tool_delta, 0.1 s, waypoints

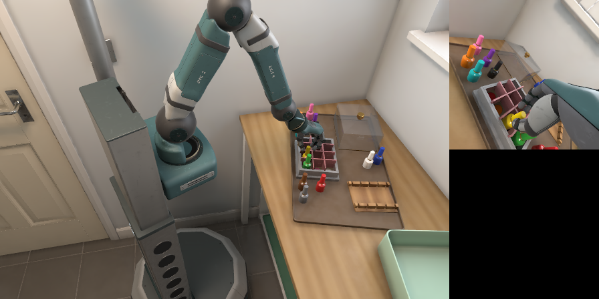R 277 815 816, 3 100 -1, 97 -3 25, 22, tips 15 28 124, 21 65 125, 4 65 125. Base. Camera 908, -2 71 70, 100 2 0

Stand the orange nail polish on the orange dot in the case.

R511504479500500500512t500494500i500506500m500506500
